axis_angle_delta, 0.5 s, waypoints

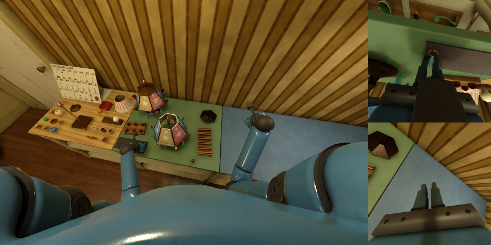R 489 -432 275, 60 -32 -74, 29 -77 57, 13. L 468 272 23, 48 -14 -87, 27 96 0, 17. Base. Camera 99 -4 884, 54 -3 -84, -6 -100 0

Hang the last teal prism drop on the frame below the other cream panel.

right position: 0.0 0.0 0.0
left position: -0.3 -0.5 2.5; rotation: 0.69 -0.19 -0.70 6.9; gripper: 1.2
base: 0.0 0.0 0.0
